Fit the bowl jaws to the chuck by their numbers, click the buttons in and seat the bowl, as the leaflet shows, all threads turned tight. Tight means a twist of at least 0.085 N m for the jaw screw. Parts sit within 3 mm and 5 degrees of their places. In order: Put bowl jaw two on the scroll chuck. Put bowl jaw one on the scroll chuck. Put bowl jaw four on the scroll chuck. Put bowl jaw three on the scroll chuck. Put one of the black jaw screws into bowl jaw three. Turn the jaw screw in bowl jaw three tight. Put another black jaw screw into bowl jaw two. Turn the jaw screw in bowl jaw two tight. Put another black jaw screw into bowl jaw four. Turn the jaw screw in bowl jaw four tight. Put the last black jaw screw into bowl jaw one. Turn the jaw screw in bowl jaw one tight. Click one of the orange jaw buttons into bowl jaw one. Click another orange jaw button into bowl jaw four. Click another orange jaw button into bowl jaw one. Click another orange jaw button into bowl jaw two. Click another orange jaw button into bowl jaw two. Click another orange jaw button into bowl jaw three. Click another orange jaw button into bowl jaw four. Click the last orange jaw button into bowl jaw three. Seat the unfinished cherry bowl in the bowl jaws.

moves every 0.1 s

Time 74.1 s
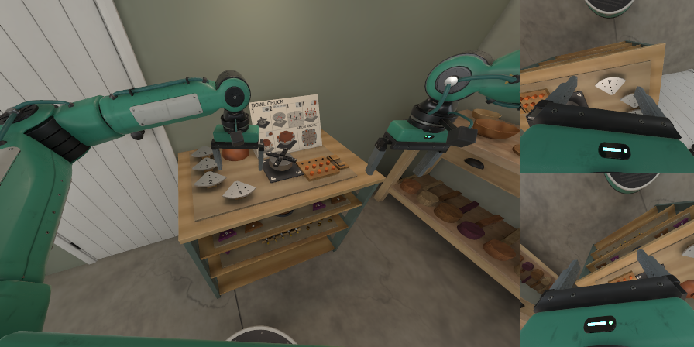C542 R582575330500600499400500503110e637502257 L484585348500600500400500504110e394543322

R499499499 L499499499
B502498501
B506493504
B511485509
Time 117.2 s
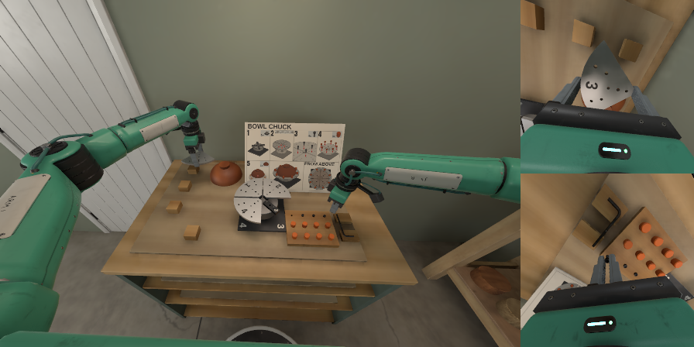C542 R565633345500600500435500424008e638552292 L432620405500600500489500599095e389563321

L551499460499489500500
L551499460499488499500e502500501
L550500461500488499500
L550499460500488500500
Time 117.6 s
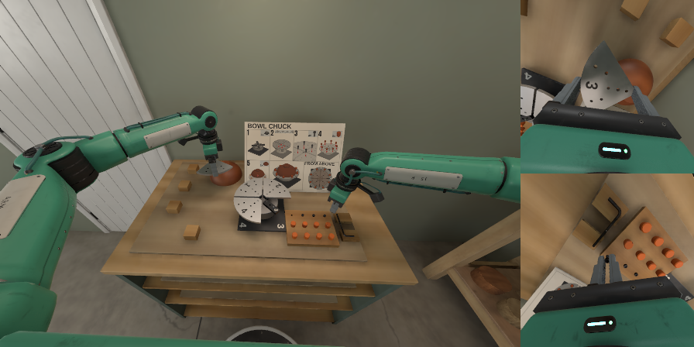C542 R565633345500600500435500424008e638552292 L453619388500600500472500596095e388562320

L550500460499489500500
L550500461499489499500
L551500461500488499500e521501510
L550499461500488500500
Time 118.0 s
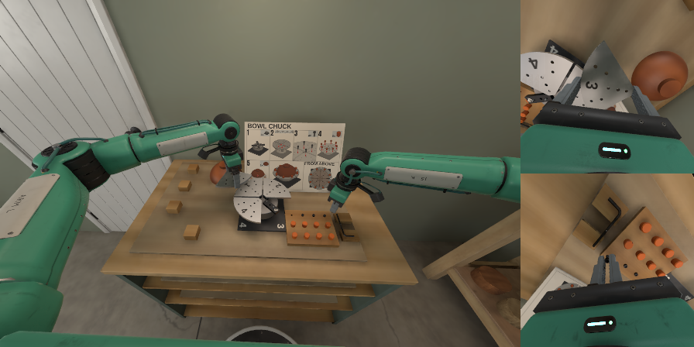C542 R565633345500600500435500424008e638552292 L475620372500600500456500590095e394563323

L550498461500489500500
L549499461500489500500
L549499461500489499500
L546499463500489499500e535503510
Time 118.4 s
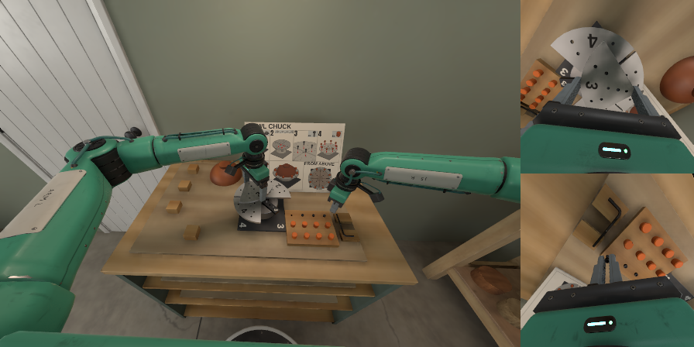C542 R565633345500600500435500424008e637552292 L493620357500600500443500582095e406564328

L543499466500490500500e536501509
L532501474500492500500e527502506
L520502483499495499500e517504503
L508501492e507503501
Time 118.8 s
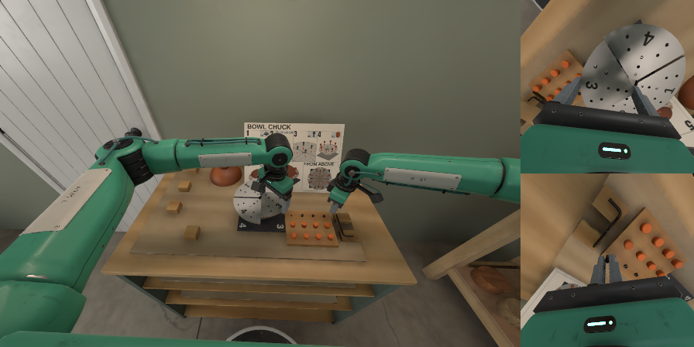C542 R565634345500600500435500424008e637552292 L510621344500600500432500573095e417566331

hold
hold
L499498499
hold
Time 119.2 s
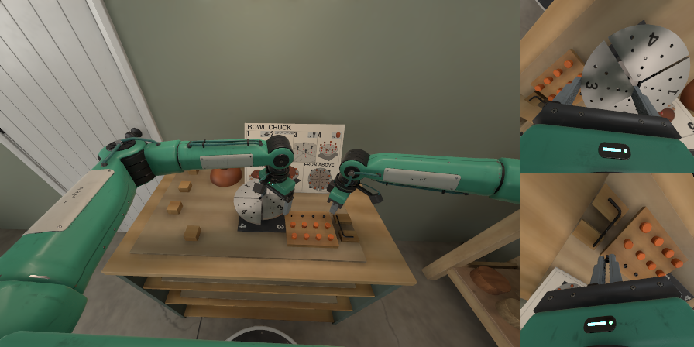C542 R565634345500600500435500424008e637552292 L511622343501600499432501573095e418566331

hold
L498498500
hold
L498499500
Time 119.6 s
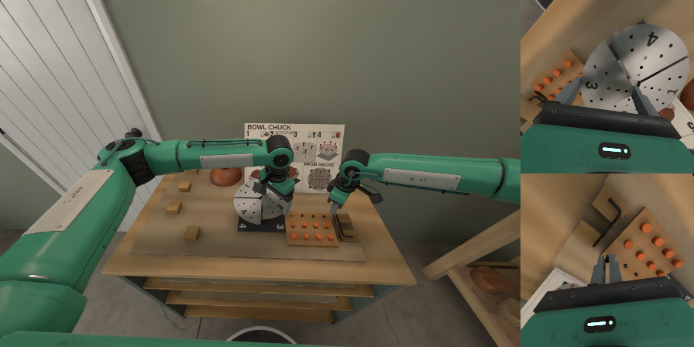C542 R565634345500600500435500424008e637552292 L511622344501600499432501573095e418566331

hold
hold
hold
L499504498
L499510498500499500500
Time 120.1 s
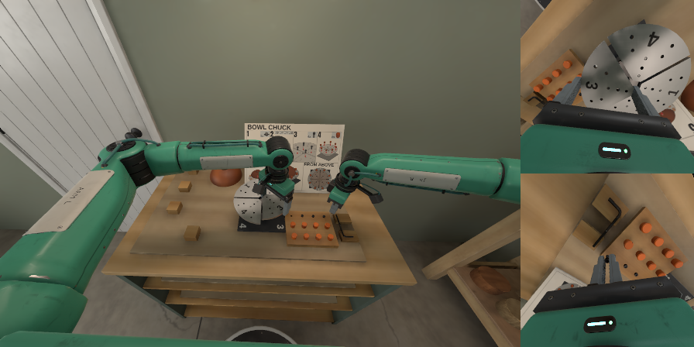C542 R565634345500600500435500424008e637552292 L511623344501600499432501573095e418567331

L499511498
L499509499
L499507499
L499505499
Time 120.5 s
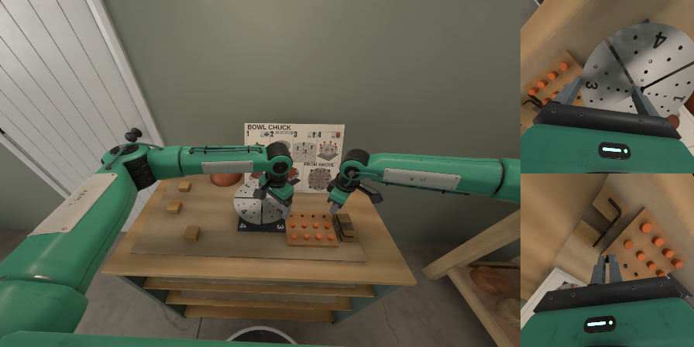C542 R565634345500600500435500424008e637552292 L511628344500600499431501572095e418569331

L499504499
L499504499
hold
hold
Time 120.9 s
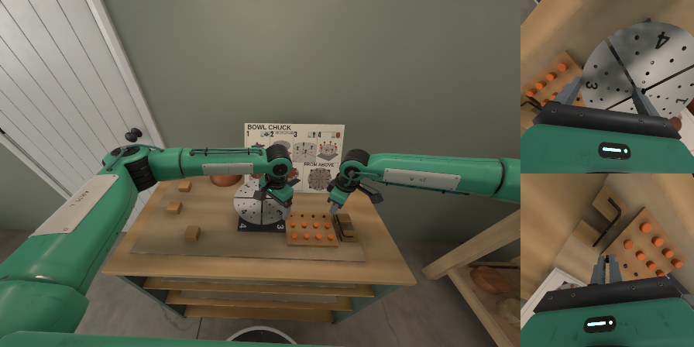C542 R565634345500600500435500424008e637552292 L511629344501600499431501572095e418570331

L499500499501500500510
L499500499501500500509
hold
hold
R499497499 L499498499
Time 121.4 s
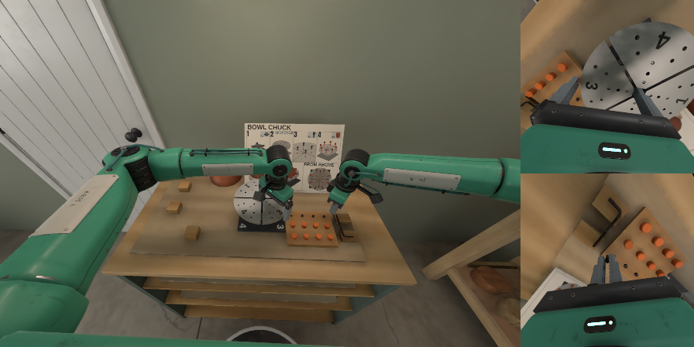C542 R565634345500600500435500424008e637552292 L511629344501600500431500572104e418571331

R499490499 L499489499
R498480499e503500497 L499478499
R494469498e502505498 L497465499
R488463498500499500500e498504503 L493458499e495477501
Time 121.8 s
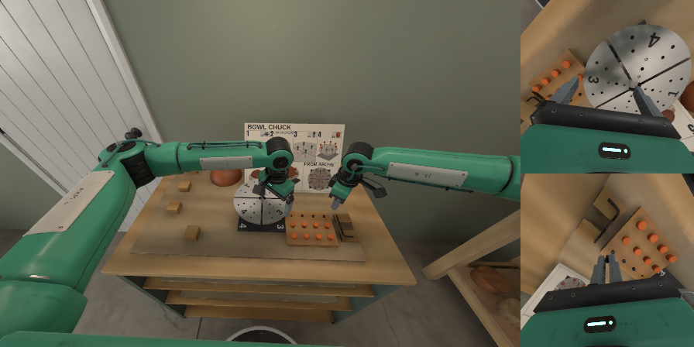C542 R565628345500600500435500424008e638552291 L511623344501600500431500572104e417566331

R473470500500496500500e486496516 L478463501e482479497
R457483502500495500500 L461474502e467487493
R448493503500494500500 L449486504499500500500e457495488
R447497502500494500500 L446493504e456497485
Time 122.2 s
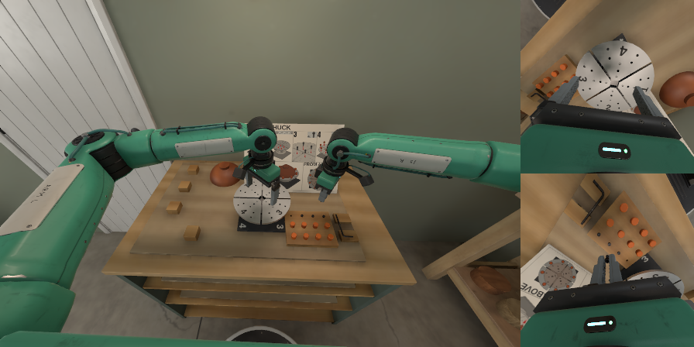C542 R551618346500600500440500420008e629550301 L499609345500600500431500572104e403560328

R449499501500494500500 L448498503
R450499501500494500500 L449498503
R450499501500494501500 L448498503
R450499501500494501500 L448500503
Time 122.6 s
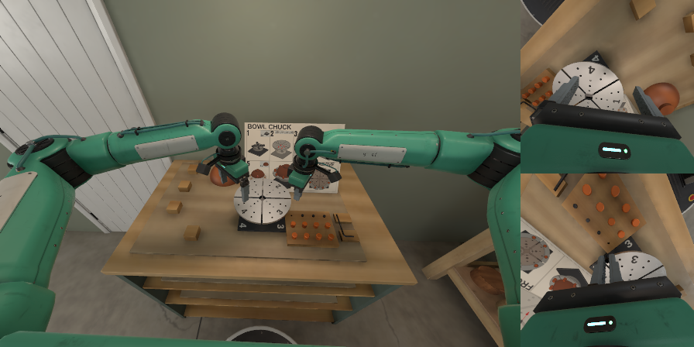C542 R530617346501600500447500415008e613550313 L477608347501600500431501572104e385560319

R451499501501494500500e458499523 L447500503
R455500501501494500500e461499519 L448499504
R467503500 L449499504e466498472
R482506499500498501500 L450499503
